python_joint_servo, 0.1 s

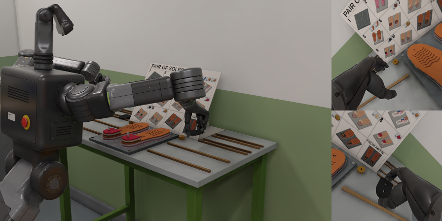R joints 120 57 -121 112 64 -55 65, 533 -262 69, 0 0 -100, 100 0 0, 58, tips 15 10 125, 24 83 126, 7 83 125, -10 41 57, -21 40 52. L joints 110 55 -105 122 60 -68 72, 491 200 82, 0 1 -100, -100 4 0, 72, tips 15 -3 125, 24 -91 126, 6 -90 125, -10 -40 66, -22 -39 59. Torso joints 216. Base. Camera -690 -1274 582, 70 67 -26, 69 -72 -1
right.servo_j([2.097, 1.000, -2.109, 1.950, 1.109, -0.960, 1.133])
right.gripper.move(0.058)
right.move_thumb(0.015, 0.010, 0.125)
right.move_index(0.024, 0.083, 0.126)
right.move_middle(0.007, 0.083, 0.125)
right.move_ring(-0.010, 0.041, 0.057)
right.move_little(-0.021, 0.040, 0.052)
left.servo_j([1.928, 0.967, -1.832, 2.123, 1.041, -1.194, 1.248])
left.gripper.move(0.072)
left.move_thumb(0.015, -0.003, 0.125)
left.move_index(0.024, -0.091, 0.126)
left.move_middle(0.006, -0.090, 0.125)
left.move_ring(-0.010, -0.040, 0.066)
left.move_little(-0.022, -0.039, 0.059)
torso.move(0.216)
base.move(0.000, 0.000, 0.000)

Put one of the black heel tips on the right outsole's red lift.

right.servo_j([2.101, 0.965, -2.074, 2.104, 1.057, -1.069, 1.305])
right.gripper.move(0.043)
right.move_thumb(0.016, 0.025, 0.123)
right.move_index(0.023, 0.075, 0.125)
right.move_middle(0.007, 0.076, 0.124)
right.move_ring(-0.010, 0.043, 0.056)
left.servo_j([1.903, 0.997, -1.827, 1.965, 1.083, -1.100, 1.077])
left.move_little(-0.021, -0.039, 0.060)
